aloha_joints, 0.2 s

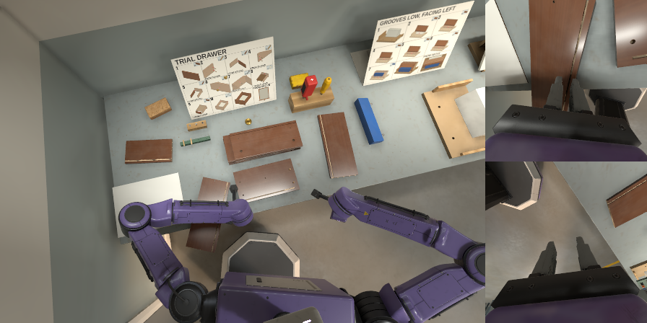R joints 126 54 53 133 65 102 -37, 365 -224 1009, -1 -23 -97, 98 -21 4, 40. L joints 79 50 72 131 20 121 36, 335 214 877, 5 39 -92, -13 -91 -39, 18. Torso joints 802. Base. Camera 274 109 2008, 24 3 -97, 7 -100 -1
[1.373, 0.872, 1.249, 2.288, 0.353, 2.104, 0.635, 0.19, 2.194, 0.946, 0.921, 2.325, 1.133, 1.776, -0.654, 0.43, 0.802, 0.000, 0.000, 0.000]

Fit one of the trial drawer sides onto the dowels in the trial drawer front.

[1.368, 0.871, 1.270, 2.274, 0.353, 2.115, 0.611, 0.19, 2.037, 0.776, 0.898, 2.411, 0.865, 1.565, -0.474, 0.43, 0.802, 0.000, 0.000, 0.000]
